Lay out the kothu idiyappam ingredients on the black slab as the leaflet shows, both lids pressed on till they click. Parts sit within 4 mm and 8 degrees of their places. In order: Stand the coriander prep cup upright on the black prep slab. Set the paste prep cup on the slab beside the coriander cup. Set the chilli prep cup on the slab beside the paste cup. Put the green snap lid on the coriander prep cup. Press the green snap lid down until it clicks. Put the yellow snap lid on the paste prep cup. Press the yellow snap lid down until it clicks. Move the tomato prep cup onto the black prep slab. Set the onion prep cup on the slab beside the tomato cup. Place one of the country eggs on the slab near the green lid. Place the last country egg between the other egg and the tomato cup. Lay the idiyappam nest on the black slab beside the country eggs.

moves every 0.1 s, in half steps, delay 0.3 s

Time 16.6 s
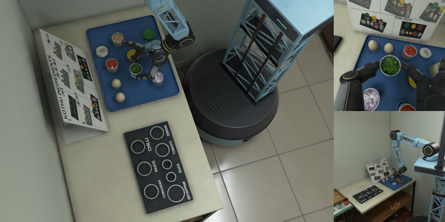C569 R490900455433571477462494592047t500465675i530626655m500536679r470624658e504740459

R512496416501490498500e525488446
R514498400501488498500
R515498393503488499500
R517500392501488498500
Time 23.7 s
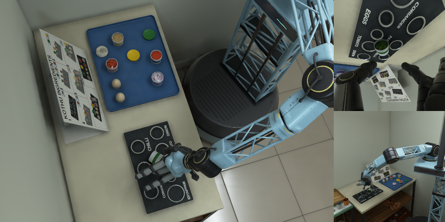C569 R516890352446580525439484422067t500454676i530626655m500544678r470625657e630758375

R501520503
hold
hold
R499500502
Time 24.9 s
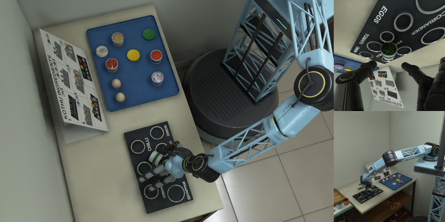C569 R517899355447579533446499416067t500454676i530626655m500544678r470625657e627765374

R497538503
R499526502
R500516500
R500508500
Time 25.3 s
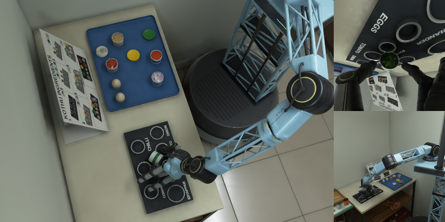C569 R516909356447578533446499416067t500454676i530626655m500544678r470625657e625774375

hold
hold
hold
Rt500510500m500494500
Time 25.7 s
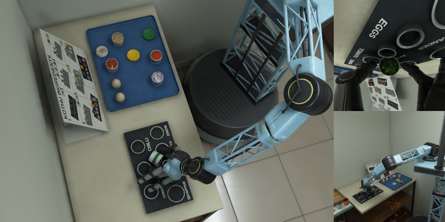C569 R516913356447579533446499416067t500454676i530626655m500544678r470625657e624777375

hold
Rt500510500m500494500
Rm500494500
Rm500494500
hold
Rt500503499m500493499
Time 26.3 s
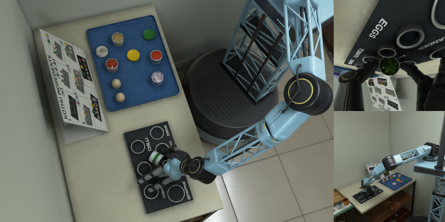C569 R516912356447579532446499416054t500462676i530626655m500539679r470625657e624777375

Rt500505498m500492498
Rt500506498
Rt500508497
Rt500508498
Rt500509498
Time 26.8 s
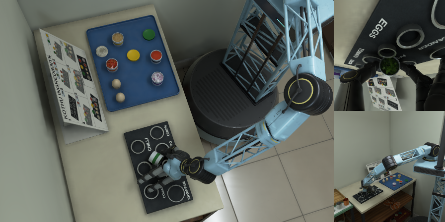C569 R516913356447579532446499416048t500464676i530626655m500535679r470625657e624777375

R499498502
R499486502
R500472500e507476499
R499452493e510464498
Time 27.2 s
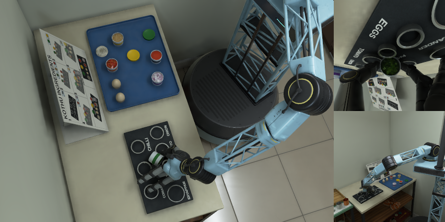C569 R516913356447579532446499416047t500466675i530626655m500536678r470625657e624777375

R497440488e512456498
R497446486e507460499
R497464488501500498500e500472500
R499482493
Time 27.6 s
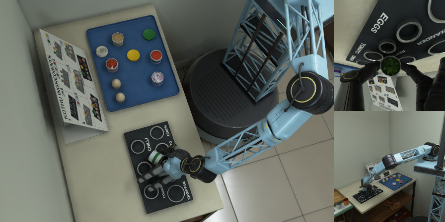C569 R516907356447579532446499416047t500467675i530626655m500537678r470625657e625773375

hold
R500500500
hold
R498500499499500502500
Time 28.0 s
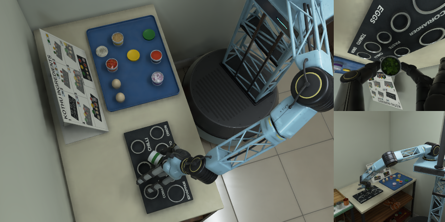C569 R515899353448579532446499416047t500467675i530626655m500537678r470625657e626766374

R498498499497502503500
R500496496490506504500
R498494490482512506500
R497494488475514507500
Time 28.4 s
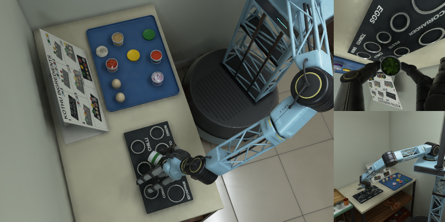C569 R515899353448579532446499416047t500467675i530626655m500537678r470625657e626767374

R495496485471516507500
R498498484468518508500
R498500484466520507500
R497500486467518506500
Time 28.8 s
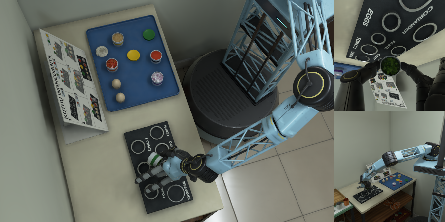C569 R514898351447580527441487421047t500467675i530626655m500537678r470625656e627766374

R495500485468518504500
R495500485468518504500
R496500483466518503500
R498502484464518502500
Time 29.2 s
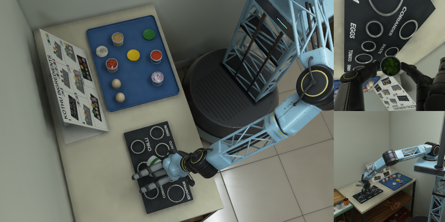C569 R514898347445582515432467435047t500467675i530626655m500537678r470625656e629763374

R496502483465518500500
R495502485466518499500
R495500485467518497500
R497502486467518497500
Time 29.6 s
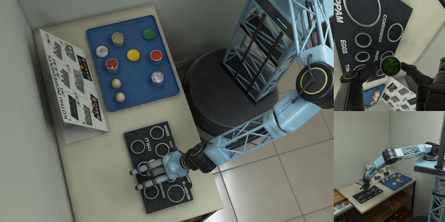C569 R513898343444583501424450458047t500467675i530626655m500537678r470625656e625758374

R495502485467518497500
R495504485466518494500
R495502485466518492500
R494502484466516492500
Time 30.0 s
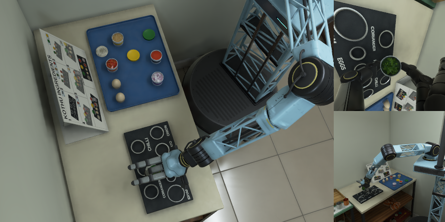C569 R512899340445583490420444479047t500467675i530626655m500537678r470625656e618752375

R495504485467516490500
R496504483465516490500
R495504485466516488500
R495504485466516488500
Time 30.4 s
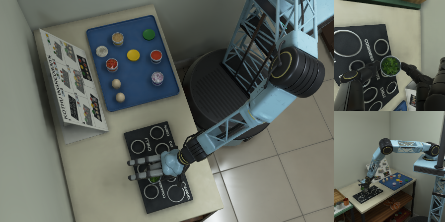C569 R511900336446581478417445503047t500467675i530626655m500537678r470625656e600743377

R496504483467516486500
R496504483468516484500
R494504482468516484500
R494508484466514483500
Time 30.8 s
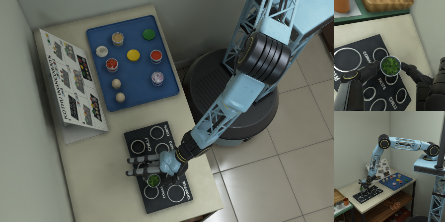C569 R511900333447578466415454527047t500467675i530626655m500537678r470625656e576738385

R496508483467514481500
R495508485468514482500
R496508483470514483500
R497512486473512482500
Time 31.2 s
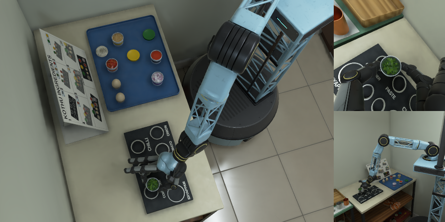C569 R510901329450574454416471546047t500467675i530626655m500537678r470626656e557740394

R498514490478508484500
R496510494485504489500
R501506498492502494500
R501502498
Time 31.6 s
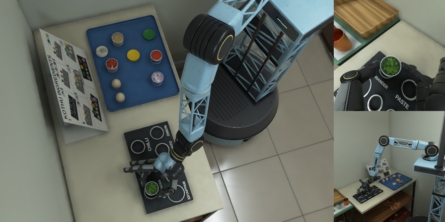C569 R509903325453569445420493559047t500467675i530626655m500537678r470626656e542746403

hold
hold
hold
hold
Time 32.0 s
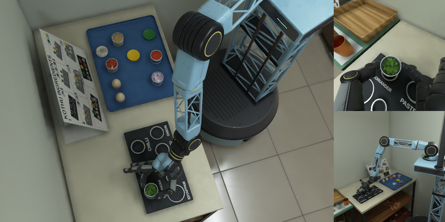C569 R509904324455568442421501562047t500467675i530626655m500537678r470626656e537750407

R502510505501500503500e514508487
R503520508505500504500e518512484
R505524504e513522486
R499520502501500503500
R500522504
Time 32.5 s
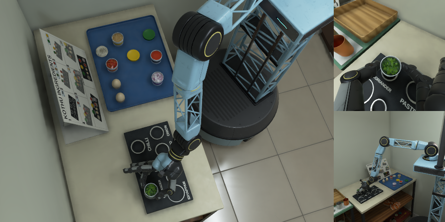C569 R508905324455567442421500561047t500467675i530626655m500537678r470626656e537750406

R501518503
R501510498
hold
hold
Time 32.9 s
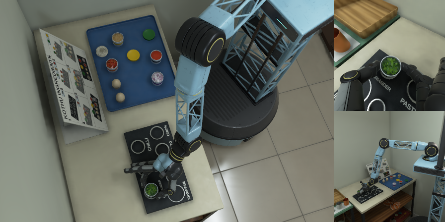C569 R509910325454567443421498561047t500467675i530626655m500537678r470626656e539755405

Rt500491500m500505500
Rm500506500
Rt500490501m500506500
Rt500490500
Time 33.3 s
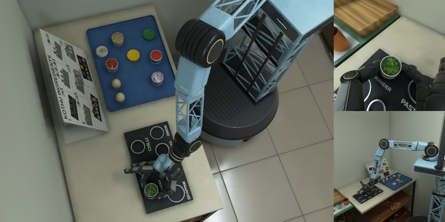C569 R509911325453567442421498561047t500467675i530626655m500537678r470626656e539756404

Rt500495501m500501500
hold
Rm500499500
hold
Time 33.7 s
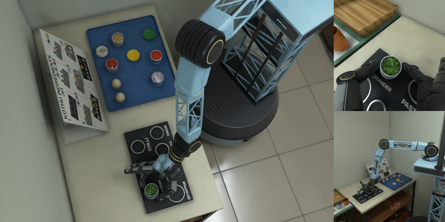C569 R509911325454567443421498561063t500456675i530626655m500543678r470626656e539756404

hold
R497484503
R494468508
R491452527501502498500
R489450547501506498500
R482462573501510498500
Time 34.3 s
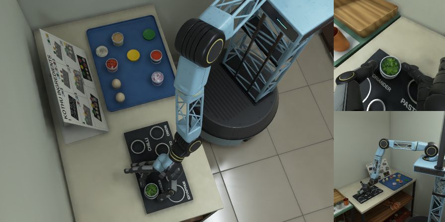C569 R509909325454567442421498561064t500455676i530626655m500543678r470626656e539755405

R480480594501512498500
R474490606502512496500
R474492606502512496500e463476545
R474492606501512498500e470478540
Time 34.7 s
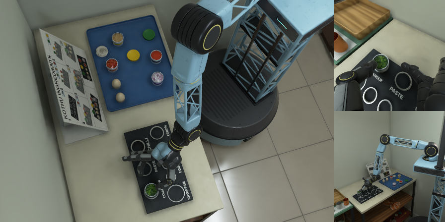C569 R506900337452568445424498565064t500455676i530626655m500543678r470626656e535744409

R478496608501514498500e469482541
R476498607501514498500
R474498606501514498500
R476498607501514498500
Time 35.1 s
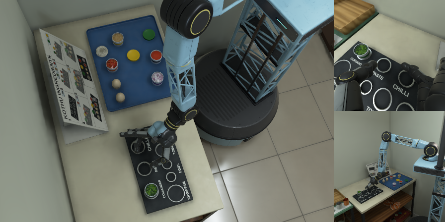C569 R501899360448570450430499571064t500455676i530626655m500543678r470626656e528739419

R477498605501514498500
R477498605503512499500
R476498607503512499500e473494549
R476500607501514498500e472496551
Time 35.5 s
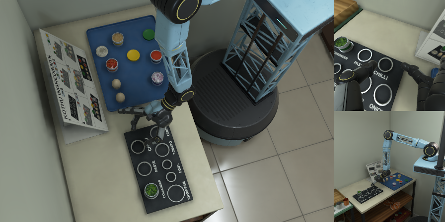C569 R496898382445571456438500578064t500455676i530626655m500543678r470626656e520736430

R476500607500514500500e470498555
R476500607500514500500e472498556
R476500607500514500500e472500560
R475498605500514500500
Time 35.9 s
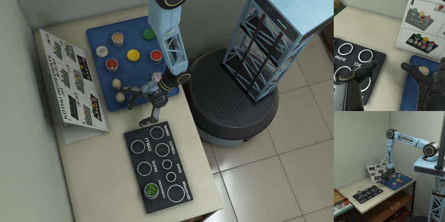C569 R491898405441572462445500584064t500455676i530626655m500543678r470626656e513735441

R476500607502514501500
R476500607500514500500
R476502607500514500500
R476502607500512500500e480500563
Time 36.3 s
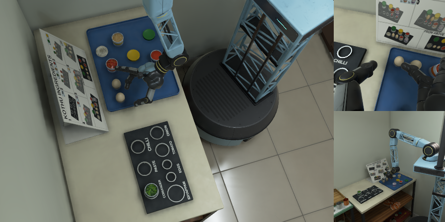C569 R486898428438572468454500589064t500455676i530626655m500543678r470626656e507735454

R477502605500512500500
R477502605500514500500
R478502608500514500500
R477502610500514500500
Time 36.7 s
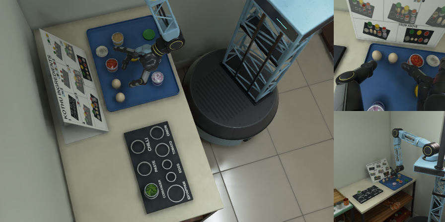C569 R481898450435572474462500593064t500455676i530626655m500543678r470626656e502735468

R476504607502514501500e492504566
R477504605501514503500e493506562
R478504604499514502500e494506565
R477504601499512502500e495504568
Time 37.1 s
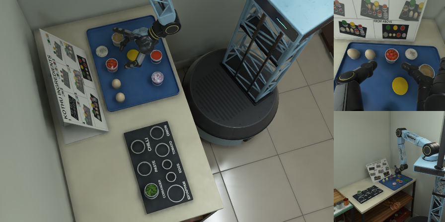C569 R476898473433572480472500596064t500455676i530626655m500543678r470626656e499736484

R478508593500510500500e498506562
R486508570500508500500e499508548
R492508544500506500500e499506528
R495504522
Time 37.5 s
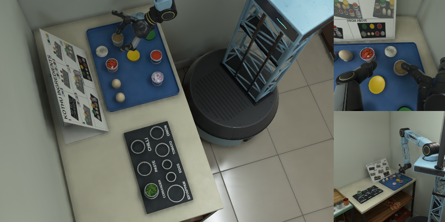C569 R471899495431571486481500598064t500455676i530626655m500543678r470626656e498737498

hold
hold
hold
hold
